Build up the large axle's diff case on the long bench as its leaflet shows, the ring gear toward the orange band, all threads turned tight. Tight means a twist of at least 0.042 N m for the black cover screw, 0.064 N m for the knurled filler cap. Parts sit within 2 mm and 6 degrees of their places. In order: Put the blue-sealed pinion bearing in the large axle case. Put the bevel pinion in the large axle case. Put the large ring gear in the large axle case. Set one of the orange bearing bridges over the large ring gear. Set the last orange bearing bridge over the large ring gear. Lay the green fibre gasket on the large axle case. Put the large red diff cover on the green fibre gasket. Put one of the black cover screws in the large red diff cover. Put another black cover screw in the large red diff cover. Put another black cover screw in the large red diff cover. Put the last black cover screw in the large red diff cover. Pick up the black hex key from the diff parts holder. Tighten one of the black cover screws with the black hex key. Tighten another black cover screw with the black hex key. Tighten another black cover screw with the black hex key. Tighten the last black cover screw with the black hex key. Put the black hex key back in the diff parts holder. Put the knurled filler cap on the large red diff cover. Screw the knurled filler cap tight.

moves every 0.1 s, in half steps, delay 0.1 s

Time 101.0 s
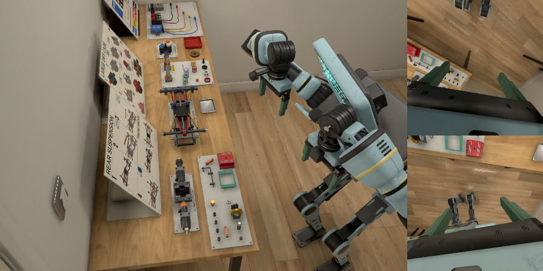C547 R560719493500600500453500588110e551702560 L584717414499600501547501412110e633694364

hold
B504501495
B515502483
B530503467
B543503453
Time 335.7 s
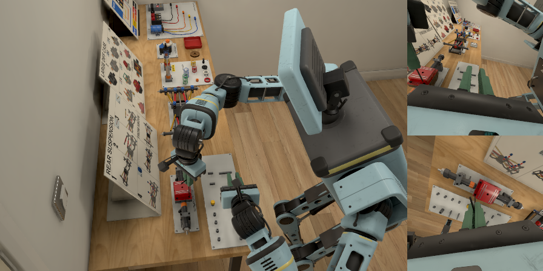C547 R487748427501600500427501568002e518707496 L522740429487528595599501513016e576752322

R500510500500468500500
R500510500500480500500
R500512500500500500500
R500508500500544500500
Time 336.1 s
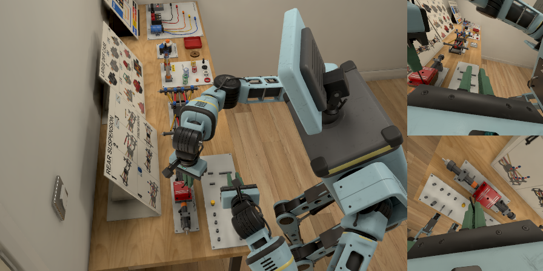C547 R487750427501600499413501550002e518708497 L522740429487528595599501513016e576752322

R500504500500584500500
R500502500500600500500
R500502500500604500500
R500502500500606500500
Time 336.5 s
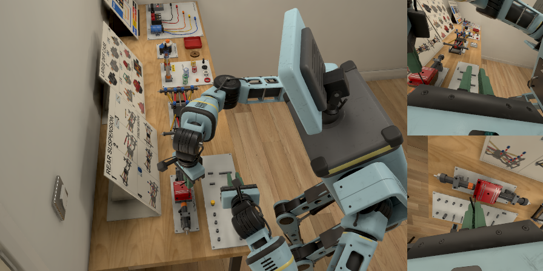C547 R487751427501600499448501585002e518708497 L522740429487528595599501513016e576752322

R500502500500604500500
R500502500500604500500e501494503
R500500500500602500500
R500500500500604500500
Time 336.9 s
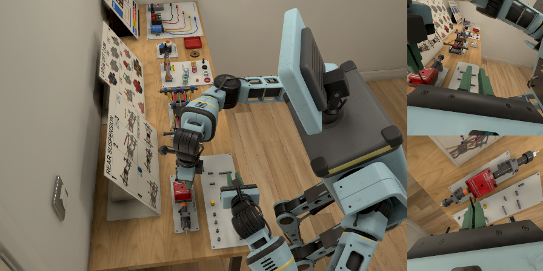C547 R488751427501600500525500597002e518708497 L522740429487528595599501513016e576752322

R500500500500604500500
R500500500500604500500
R500500500500602500500
R498500499500604500500
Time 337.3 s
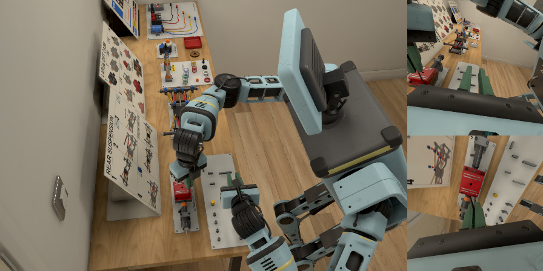C547 R487751427501600500586500551002e518707497 L522740429487528595599501513016e576752322

R498500499500604500500
R500500500500602500500
R500500500500604500500e499492502
R500500500500602500500
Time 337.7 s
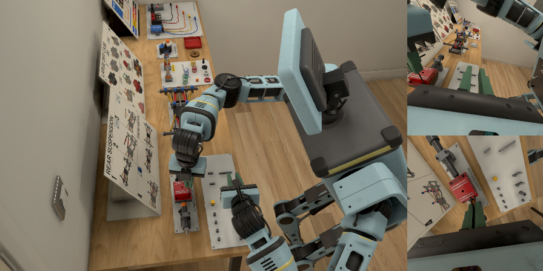C547 R487751427501600500597499475002e519706496 L522740429487528595599501513016e576752322

R499500502500602500500
R499500502500604500500
R499500502500604500500
R500500500500604500500
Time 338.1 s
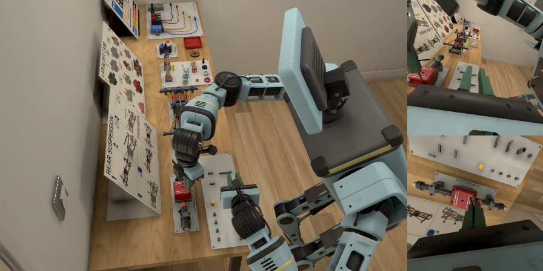C547 R487751427501600499552499414002e519705497 L522740429487528595599501513016e576752322

R500500500502604501500
R499500502502604501500e503490499
R499500502500604500500
R499500502500602500500
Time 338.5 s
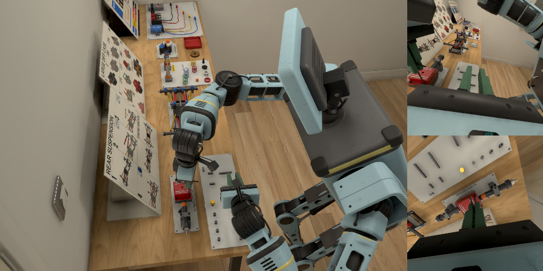C547 R487751427501600500476500403002e519704497 L522740429487528595599501513016e576752322

R499500502500604500500
R499500502500604500500
R499500502502602501500
R500500500502602501500
